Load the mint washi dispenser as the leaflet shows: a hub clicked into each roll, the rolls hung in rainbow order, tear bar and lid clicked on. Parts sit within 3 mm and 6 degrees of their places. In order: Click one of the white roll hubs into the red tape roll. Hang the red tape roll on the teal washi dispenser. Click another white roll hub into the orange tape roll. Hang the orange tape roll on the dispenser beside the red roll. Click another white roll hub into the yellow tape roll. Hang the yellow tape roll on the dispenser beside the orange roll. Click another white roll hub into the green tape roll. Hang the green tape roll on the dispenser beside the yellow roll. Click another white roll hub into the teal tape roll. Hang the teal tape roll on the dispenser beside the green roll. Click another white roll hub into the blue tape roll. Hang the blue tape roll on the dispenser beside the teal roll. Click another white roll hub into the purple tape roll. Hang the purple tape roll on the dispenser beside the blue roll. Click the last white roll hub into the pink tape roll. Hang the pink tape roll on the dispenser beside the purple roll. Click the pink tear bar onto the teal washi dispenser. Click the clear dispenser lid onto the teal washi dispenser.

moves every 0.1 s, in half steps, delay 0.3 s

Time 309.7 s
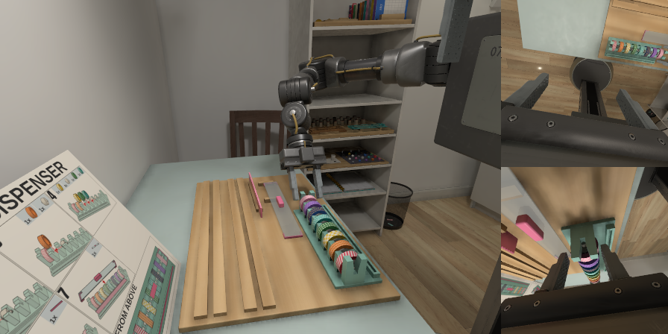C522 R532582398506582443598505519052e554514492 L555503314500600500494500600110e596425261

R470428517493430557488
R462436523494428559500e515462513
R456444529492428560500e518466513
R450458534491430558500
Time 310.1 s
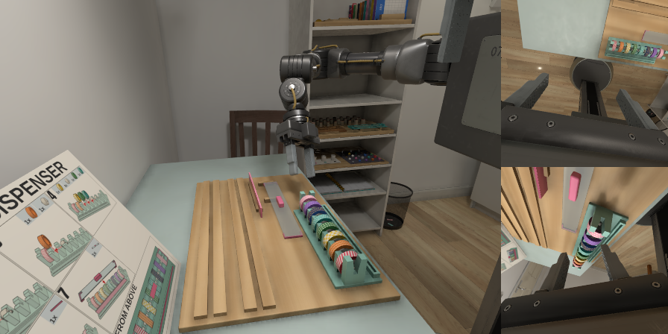C522 R528566400502581441573539557052e556505494 L555503314500600500494500600110e596425261

R446472540491428558500
R445488543494428559500
R445504543492430560500
R449518541492430560500
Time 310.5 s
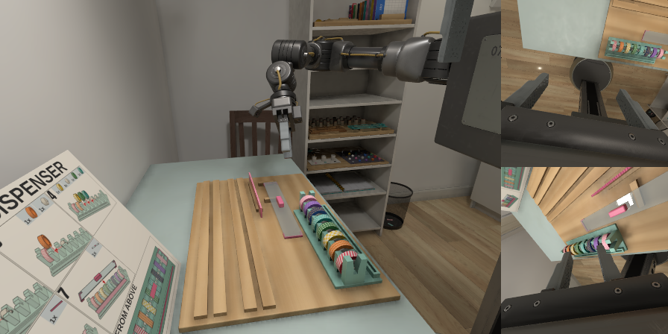C522 R518555406500578437512563577040e559499497 L556503314500600500494500600110e596425261

R453530539492428560500
R460540536494430559500e486498485
R464550531492430560500
R471556528492428560500
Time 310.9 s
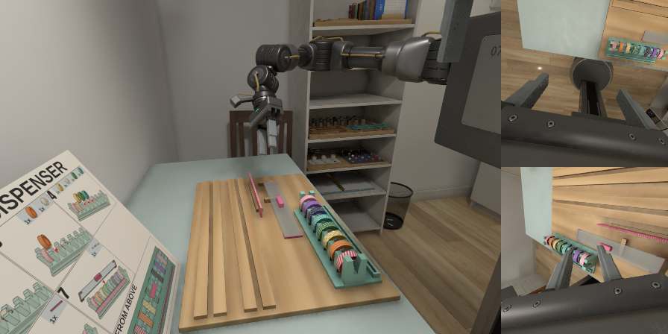C522 R507556415501574432447558562040e560499498 L555503314500600500494500600110e596425261

R480562523494430559500
R487558515493438553500
R496552509495450543500
R500536504497470526500
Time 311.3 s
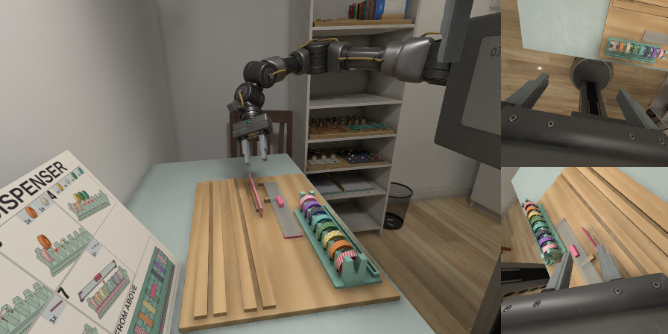C522 R500567422507571430405527518040e556499494 L555503314500600500494500600110e596425261

R500522500499486512500
R500510500500496504500
hold
hold
